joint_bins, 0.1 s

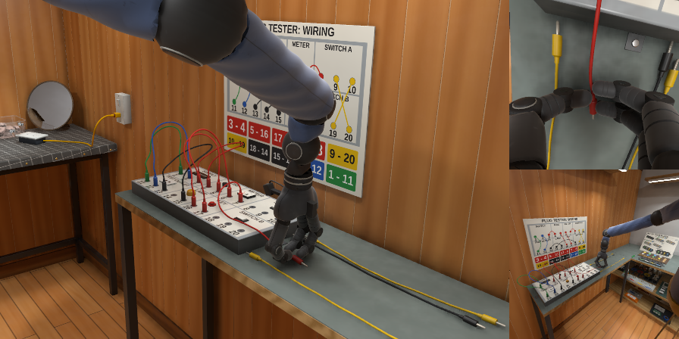R joints 66 35 -92 71 -62 -8 105, 844 -265 11, 3 12 -99, 96 29 6, 2, tips 0 -14 158, 15 7 160, -15 13 160. Torso joints 930. Base. Camera 244 -1148 546, 47 83 -30, 87 -49 1

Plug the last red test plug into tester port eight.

129 129 129 129 127 128 129 0 128 128 128 128 128 128 128 128 128 128 128 128 128
